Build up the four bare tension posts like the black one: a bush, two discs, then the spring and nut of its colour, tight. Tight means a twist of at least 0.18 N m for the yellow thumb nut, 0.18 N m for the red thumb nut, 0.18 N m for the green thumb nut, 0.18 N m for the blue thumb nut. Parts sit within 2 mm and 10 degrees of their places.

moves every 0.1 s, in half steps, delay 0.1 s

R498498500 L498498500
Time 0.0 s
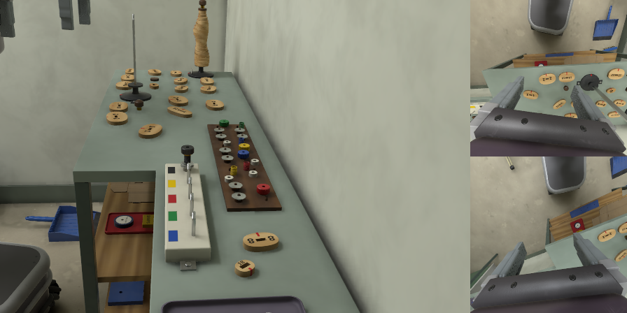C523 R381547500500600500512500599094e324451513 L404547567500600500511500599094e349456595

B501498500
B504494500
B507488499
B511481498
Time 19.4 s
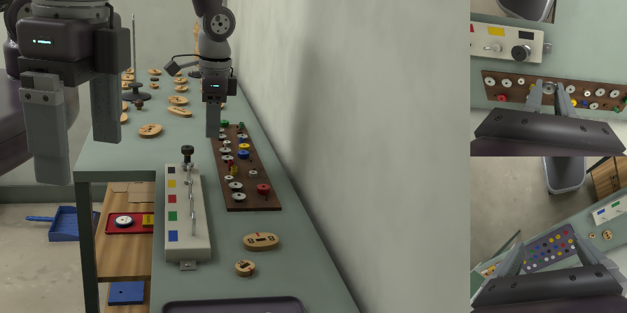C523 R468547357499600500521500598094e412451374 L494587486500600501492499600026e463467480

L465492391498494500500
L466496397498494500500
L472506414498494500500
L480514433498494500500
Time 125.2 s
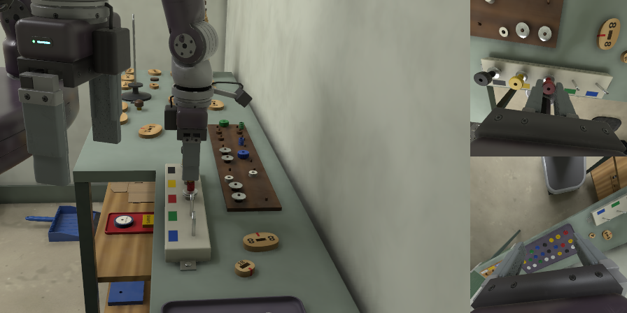C523 R468547356500600500521500598094e412452374 L488590445500600500500500400025e460470455

hold
hold
L498500500500454500510
L498500500500406500508
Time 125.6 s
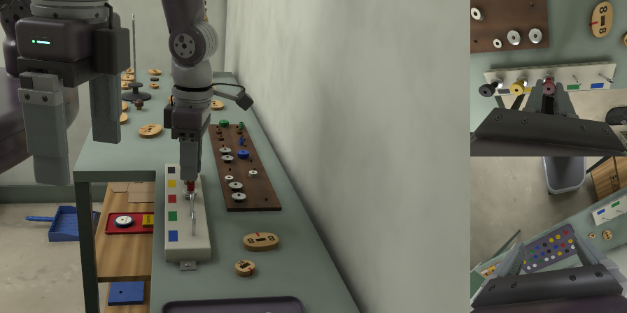C523 R468547356500600500521500598094e412452374 L488590445500600500488500401025e460470455

L500500500500386500500
L498498500500386500500
L498498500502386500500
L498498502502384500500
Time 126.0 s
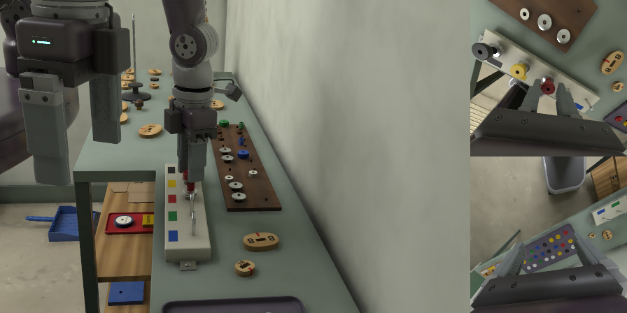C523 R468547356500600500521500598094e412452374 L488591445500600500566500425033e460470455

L498498500500386500500
L498498500500384500500
L498500500502384500500
L498500500502386500500
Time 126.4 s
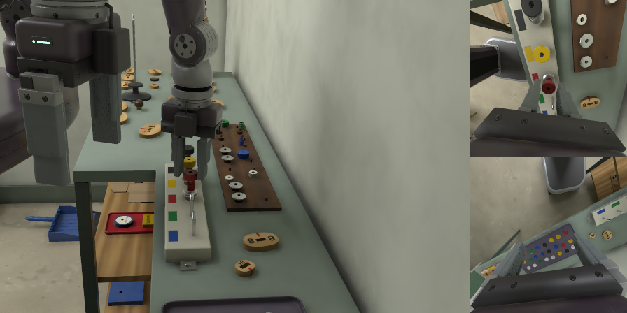C523 R468547356500600500521500598094e412452374 L488590445500600500599500488033e460470455

L498498500500384500500
L498498500500386500500
L498498502500386500500
L500498500502384500500
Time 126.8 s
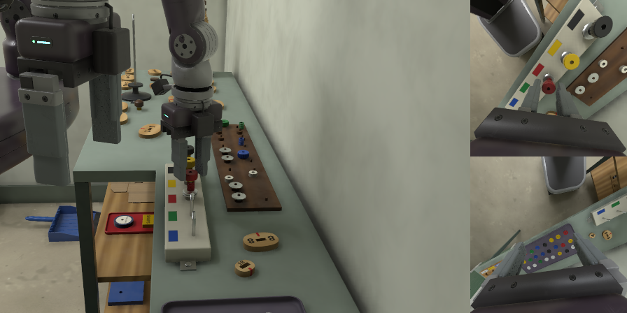C523 R468547356500600500521500598094e412452374 L487591445500600500569500573033e460470455

L500498500502384500500
L498500500500384500500
L498500500500384498500
L498498500500384498500
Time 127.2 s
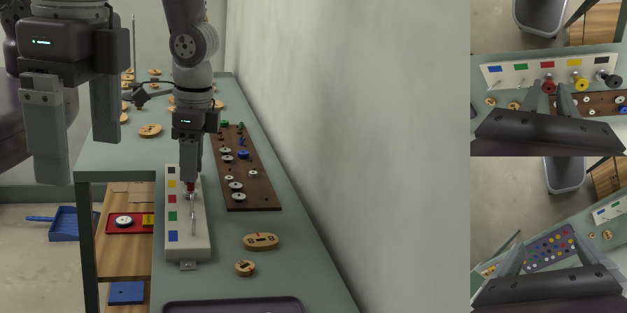C523 R468547356500600500521500598094e412452374 L488591445500600500503500600033e460470455

L498498500500386500500
L498498500500386500500
L498498500500384500500
L498498500500384500500
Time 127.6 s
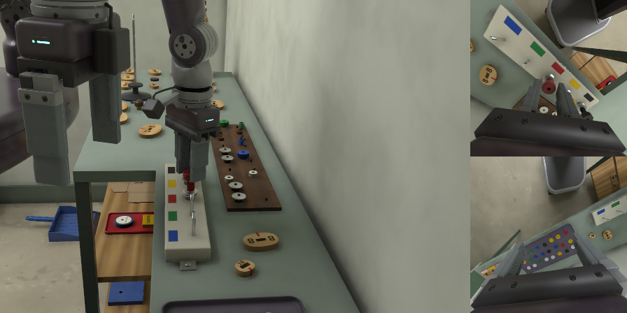C523 R468547356500600500521500598094e412452374 L488591445500600500421500562033e460470455

L498498502500384500500
L498498502502384500500
L498500500502386500500
L498500500500384500500
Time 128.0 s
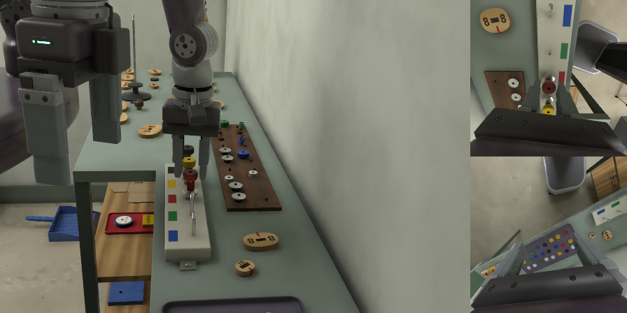C523 R468547356500600500521500598094e412452374 L488590445500600500400500493033e460470455

L498498500500384498500
L498498500502400498488
L498498500500478500500
L498498500500562500500
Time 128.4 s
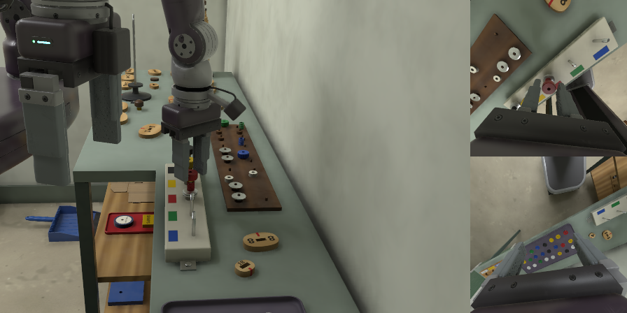C523 R468547356500600500521500598094e412452374 L488591445500600500438500421025e460470455

L500500500500606500500
L500500500500614500500
L500500500498616500495
L500500500498616500500
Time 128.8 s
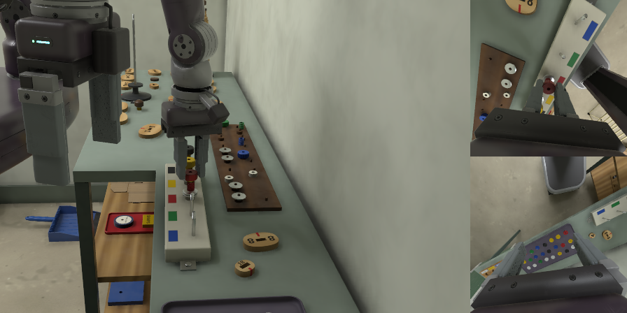C523 R468547356500600500521500598094e412452374 L487591445500600500402500482025e460470455

L500500500500616500500
L500500500500616500500
L500500500500616500500
L500500500498616500500
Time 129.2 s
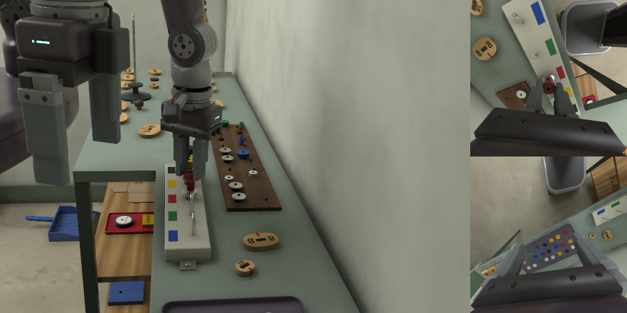C523 R468547356500600500521500598094e412452374 L487591445500600500421500562025e460470455

L500500500498616500500
L500500500500616500500
L500500500500616500500
L500500500500614500500
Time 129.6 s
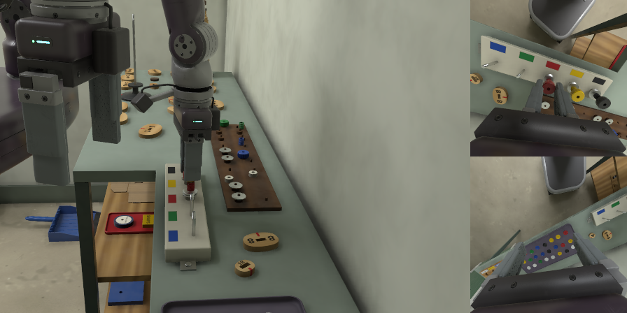C523 R468547356500600500521500598094e412452374 L487591445500600500493500600025e460470455

L500500500500614500500
L500500500498614500500
L500500500498614500500
L500500500498614500500
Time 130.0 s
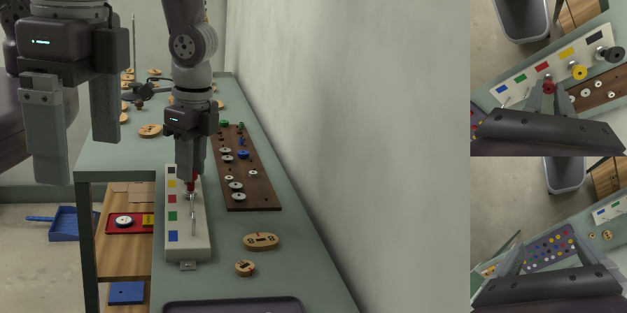C523 R468547356500600500521500598094e412452374 L487591445500600500569500573025e460470455

L500500500500616498500
L500500500500616498500
L500500500500616500500
L500500500498616500500
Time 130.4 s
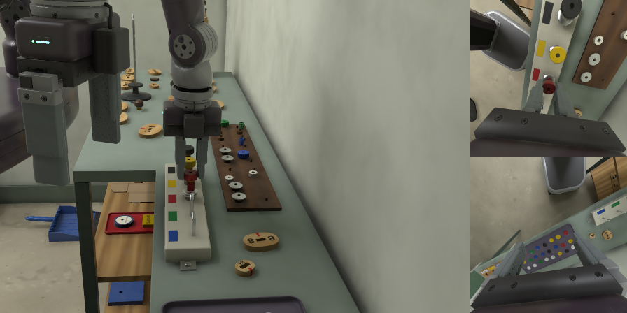C523 R468547356500600500521500598094e412452374 L487591445500600500600500497025e460470455

L500500500498614500500
L500500500500614500500
L500500500500616498500
L500500500498618498500
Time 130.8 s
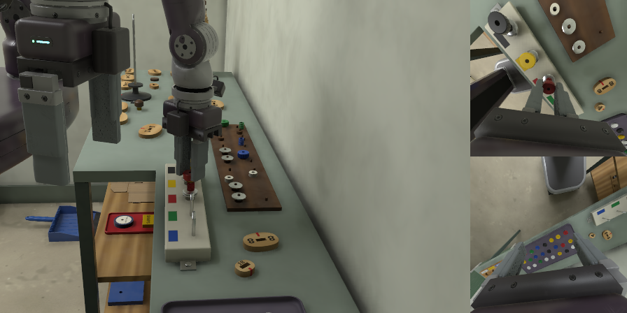C523 R468547356500600500521500598094e412452374 L487591445500600500566501425025e460470455

L500500500498616500500
L500500500500606500500
L500500500500570500500
hold
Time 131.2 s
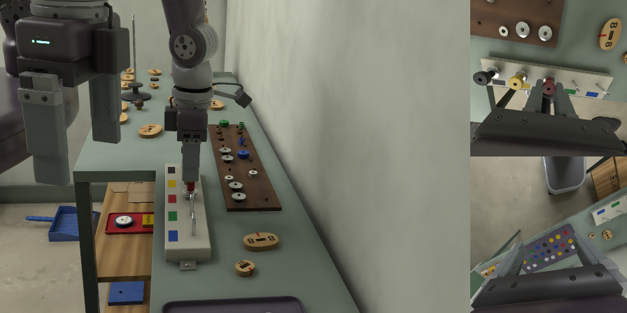C523 R468547356500600500521500598094e412452374 L487591445500600500493500400025e460470455

hold
L500500500500500498500
hold
hold
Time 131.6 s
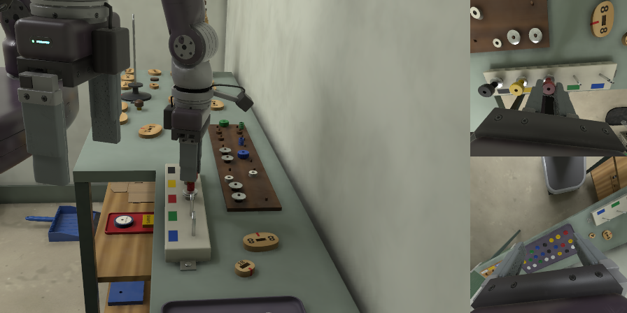C523 R468547356500600500521500598094e412452374 L487591445500600500488500401025e460470455

L500500500500454500510
L500500500500406500508
L498500500500386500500
L497498503500386500500
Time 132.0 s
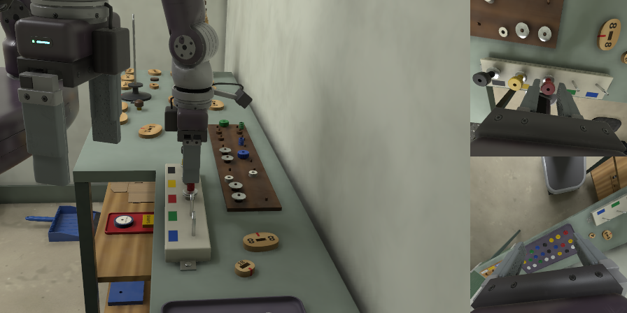C523 R468547356500600500521500598094e412452374 L488591445500600500529500404033e460470455

L497498503500384500500
L498498500502384500500
L498498500502384500500
L498498500500384500500
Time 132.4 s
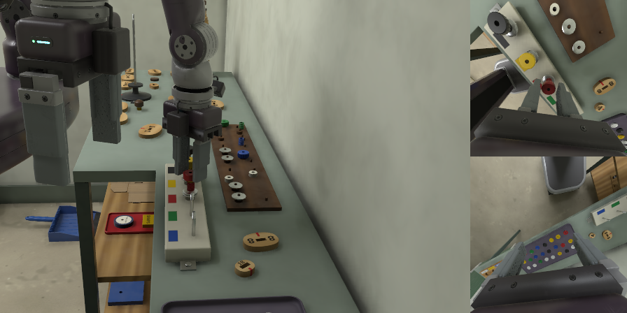C523 R468547356500600500521500598094e412452374 L488591445500600500591500458033e460470455

L498500500500384500500
L498500500502384500500
L500498500502384500500
L498498500500386500500
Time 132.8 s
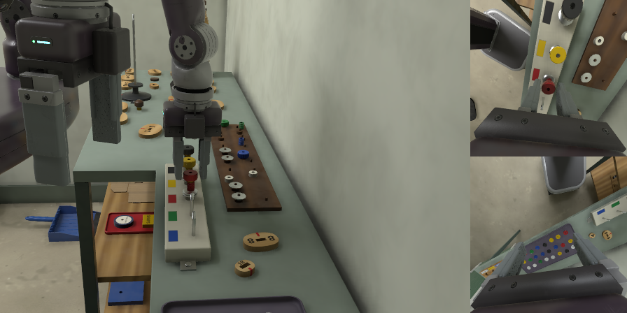C523 R468547356500600500521500598094e412452374 L488591445500600500592500539033e460470455

L498498500500386500500
L498498500500386500500
L498498500500386500500
L498498502500384500500
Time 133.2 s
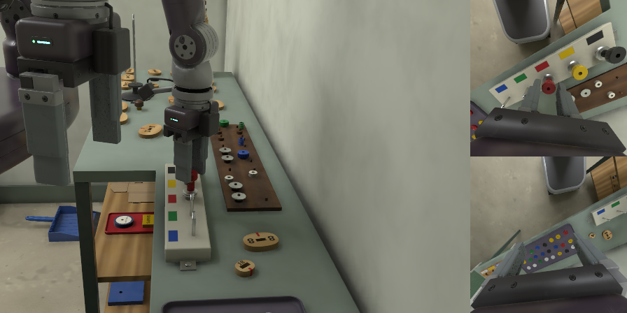C523 R468547356500600500521500598094e412452374 L488591445500600500533500594033e460470455

L498500502502386500500
L498500500502386500500
L498498500500384498500
L498498500500384498500
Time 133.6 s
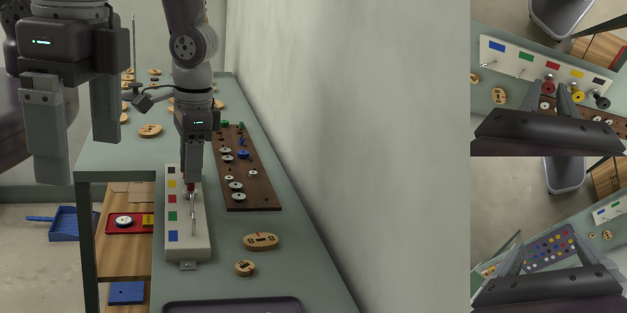C523 R468547356500600500521500598094e412452374 L488591445500600500453500588033e460470455

L498498500500384500500
L500498500500386500500
L500498500500384500500
L498500500500386500500
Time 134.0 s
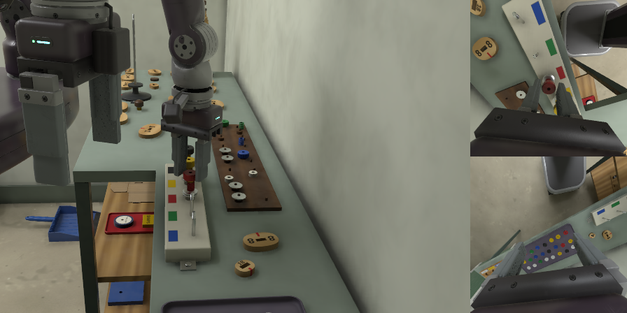C523 R468547356500600500521500598094e412452374 L488591445500600500406500533033e460470455

L498500500502384500500
L498498500502386500500
L498498500500384500500
L498498500500398500488
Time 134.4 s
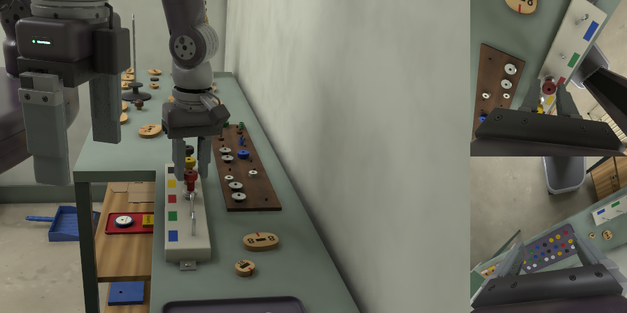C523 R468547356500600500521500598094e412452374 L488591445500600500417500444033e460470455

L498498500500478500500
L498498500500562498500
L498498500500606498500
L498498502500616500495
